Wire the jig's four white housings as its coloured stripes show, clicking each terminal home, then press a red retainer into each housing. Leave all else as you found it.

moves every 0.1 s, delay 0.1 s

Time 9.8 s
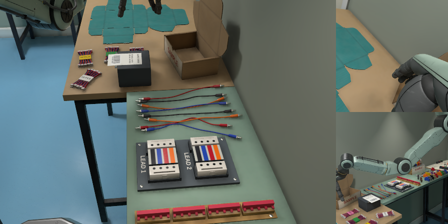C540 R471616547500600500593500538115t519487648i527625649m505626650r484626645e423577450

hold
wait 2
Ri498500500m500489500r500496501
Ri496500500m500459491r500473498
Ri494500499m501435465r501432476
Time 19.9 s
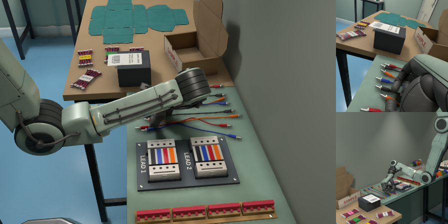C540 R488650430463593502504500600006t522538629i524575630m508553590r486548580e431613378

R499505500
R499506500
R500505500
R500503500
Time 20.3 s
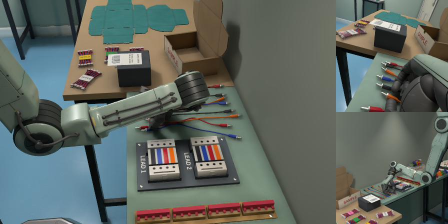C540 R488653430462593502504500600006t522538629i524575630m508553590r486548580e430613378

R500503499
R500504500
R500500500
Rt499500501
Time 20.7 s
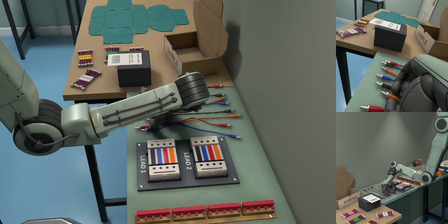C540 R488653430463593502504500600006t523538628i524575630m508553590r486548580e430613378

hold
hold
hold
hold
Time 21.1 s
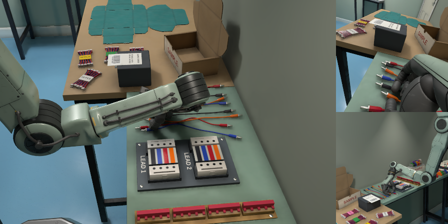C540 R488653430463593502504500600006t522538629i524575630m508553590r486548580e430613378

Rt500502500i500498500
R499500500t500504500i500495500
Rt500504500
R500500500500499500500t500504500i501495500
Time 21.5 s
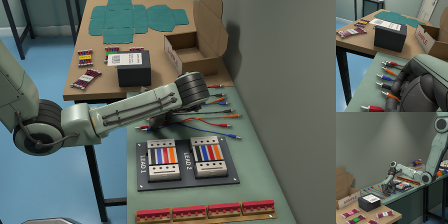C540 R488653430463593502504500600002t522541629i524572630m508552590r486548580e430613378

Rt500503500i501495500
Rt500503500i501495500
Rt500503500i500495500
Rt500504500i500495500
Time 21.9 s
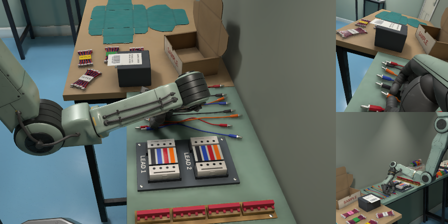C540 R488653430463593501503500600000t523544629i525566631m508552590r486548580e430613378

Rt500501499i500499499r500500499
R500501500t500503497i501497497m500500497r500500497
Rt500505496i501496496m500500496r500500496
hold
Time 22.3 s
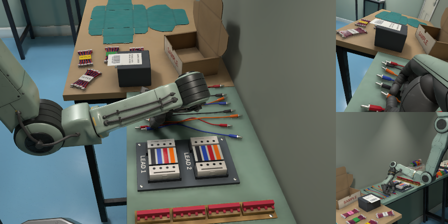C540 R488653430463593501503500600000t522544629i525566631m508553588r486548578e430613378

Ri501495498m500500496r500500496
Rm500500496
Rr500500497
Rm500500496r500501497
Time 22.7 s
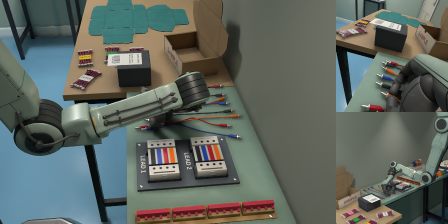C540 R488653430463593501503500600000t522544629i525566631m508553582r486548574e430613378

hold
Rm500500496r500501497
hold
R500499500m500501497r500501497
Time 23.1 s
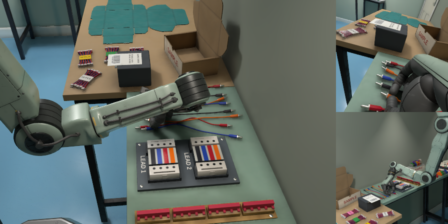C540 R488653430463593501503500600000t522544629i525566631m508553579r486550571e430613378

R500496500
R500493500
R500490500i501494497m500501499r500502499
R500487500
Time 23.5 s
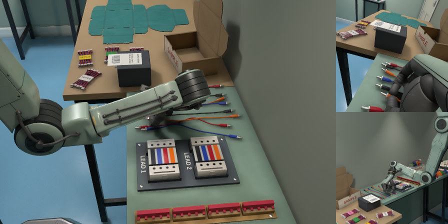C540 R488651430463593501503500600000t522544629i525566631m508554577r486550568e430613378

R500485500
R500487500
R500491500
R500495500
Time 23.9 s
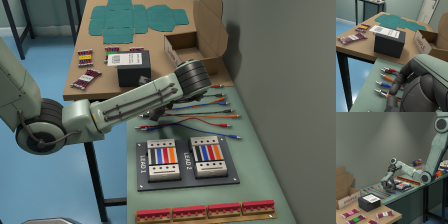C540 R488645430463593501503500600000t522544629i525566631m508554576r486552568e431612379

hold
R500499500
hold
hold
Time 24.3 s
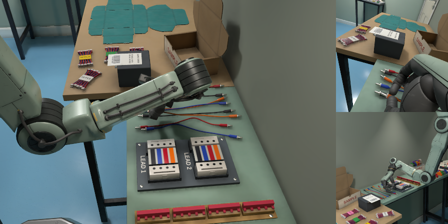C540 R488644430463593501503500600000t522544629i525566631m508554576r486552568e432612379

R504492501501501497500t501506497i501493496
R508484502501502493500t501509496i501491495r500499500
R510479502501502491500
R512477502502501491500
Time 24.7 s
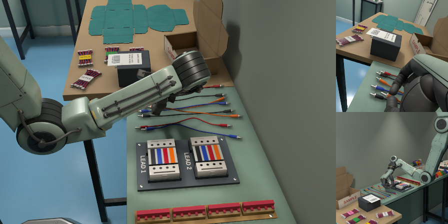C540 R491638431471596503506498600000t522544629i525566631m508554576r486552568e432612379

R517473502502501489500t501509496
R521470502501501487500
R524467502500501486500
R526465502500501485500
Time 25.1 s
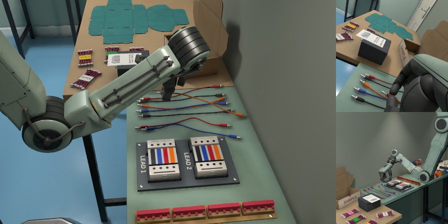C540 R501625432490599506506495600000t523545629i525566631m508554576r486551568e436611380

R527466501500500485500
R528466501499499484500
R526468500499498484500
R521469500498498484500
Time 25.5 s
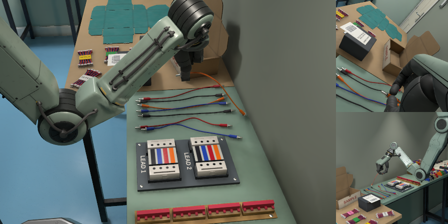C540 R513611432511599505504494600000t523545629i525566631m508554576r486551568e443608382

R516471499498498483500
R511472498498498483500
R505474497498498483500
R500477497499498483500
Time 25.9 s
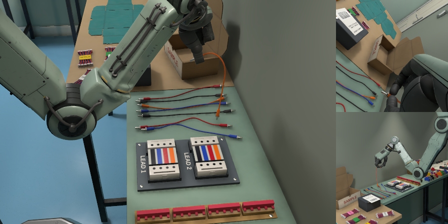C540 R520598431536593503500497600000t523545629i525566631m508554576r486551568e447606383

R496482497499498484500
R494485497499498486500
R493488497499499489500
R493492497499499491500
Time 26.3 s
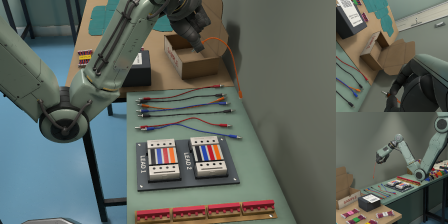C540 R519590430556582503497498600000t523545629i525566631m508554576r486551568e443608383

R494495498499499493500i502490494
R496496499499500495500
R498498499
hold
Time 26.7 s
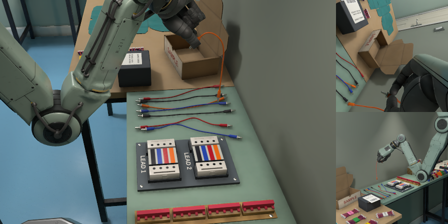C540 R517587429564577503496500600000t523545629i525566631m508554576r486551568e438610383

hold
hold
hold
hold
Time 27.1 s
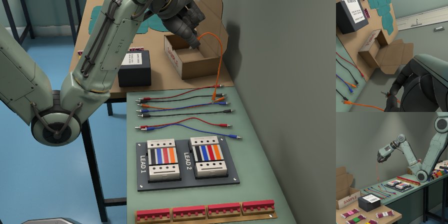C540 R517587429564577502496500600000t523545629i525566631m508554576r486551568e438610383

hold
hold
hold
hold
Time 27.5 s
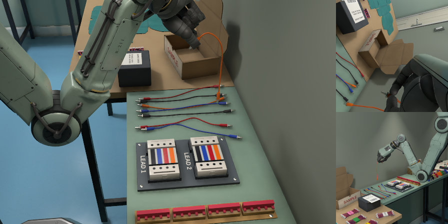C540 R517587429564577502496500600000t523545629i525566631m508554576r486551568e438610383

hold
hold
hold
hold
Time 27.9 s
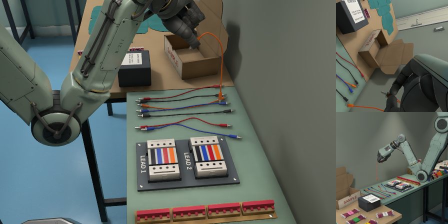C540 R517587429564577502496500600000t523545629i525566631m508554576r486551568e438610383

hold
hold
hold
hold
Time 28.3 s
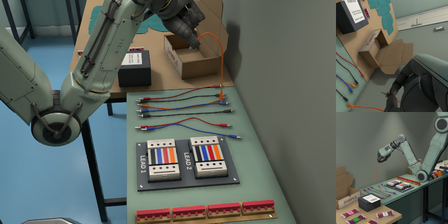C540 R517587429564577502496500600000t523545629i525566631m508554576r486551568e438610383

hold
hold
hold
R499503500
R499506500
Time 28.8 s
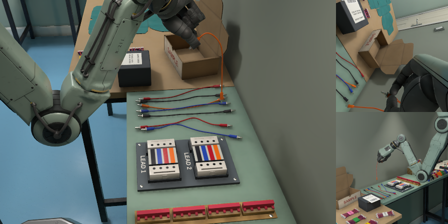C540 R517587429564577502496500600000t523545629i525566631m508554576r486551568e438610382

R498511500
R497516499
R496520499
R495521499
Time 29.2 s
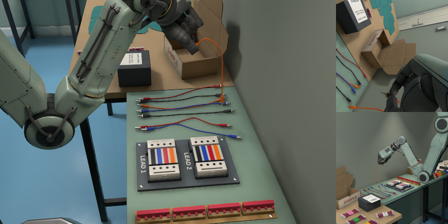C540 R517592429564577502496500600000t523545629i525566631m508554576r486551568e433611381

R495521499
R495522498
R491522495501498499500
R486522490501497498500
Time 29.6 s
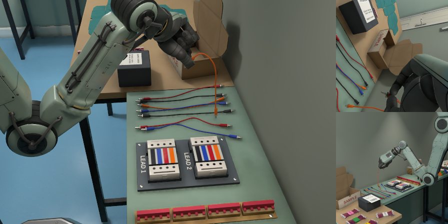C540 R514603428564577503495500600000t523545629i525566631m508554576r486551568e421615377

R479523479502496497500
R474525469503494496500
R477523463502494496500t500508497i502490493
R484520461502494496500
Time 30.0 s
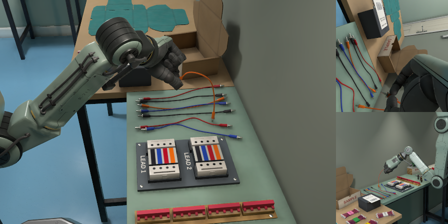C540 R506612420567574510489497599000t523545629i525566631m508554576r486551568e405617372

R499519461502494496500
R514520460502495496500
R526519461502495497500
R535518464501496497500
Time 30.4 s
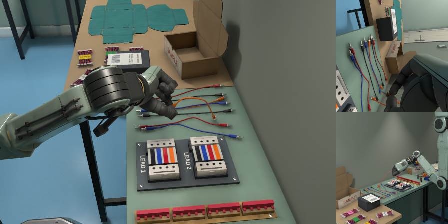C540 R504621403571568519480494598000t523545629i525566631m508554576r486551568e397617372

R539517467501497497500
R540517470501497497500
R536517475501497497500
R531516482501498498500
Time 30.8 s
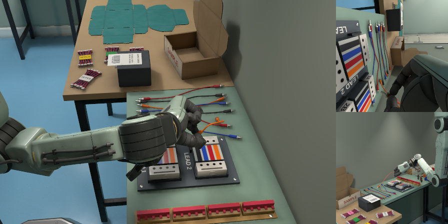C540 R521628388573564526473492596000t523545629i525566631m508554576r486551568e413616368

R524513488501499499500
R515509494500499499500
R508505497
hold
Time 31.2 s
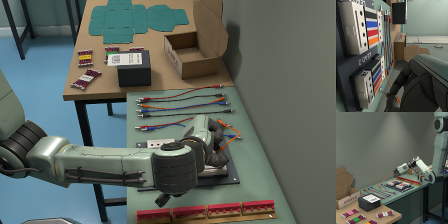C540 R533635382573561530469491595000t523545629i525566631m508554576r486551568e424614364

hold
hold
hold
hold
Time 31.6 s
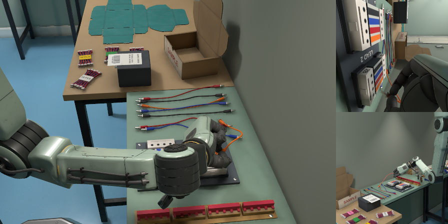C540 R533635382573561529470491595000t523545629i525566631m508554576r486551568e424614364

hold
R500501500500500499500
R501503500500500494500
R502505501500501488500
